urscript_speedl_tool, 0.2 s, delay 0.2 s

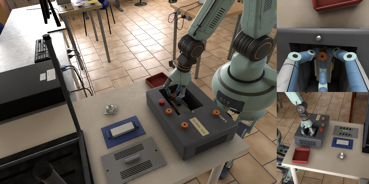R 115 587 647, -21 98 3, 97 21 -14, 22, tips 0 -20 147, 17 9 146, -16 9 147. Base. Camera 664, -6 65 76, 100 9 0

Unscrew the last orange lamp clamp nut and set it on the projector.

speedl(in_tool([-0.003, -0.003, -0.016, 0.00, 0.44, 2.12]), a=5)
rq_move(204)
set_thumb([0.000, -0.005, 0.000])
set_index([0.000, 0.000, 0.000])
set_middle([0.000, 0.000, 0.000])
set_base([0.000, 0.000, 0.00])
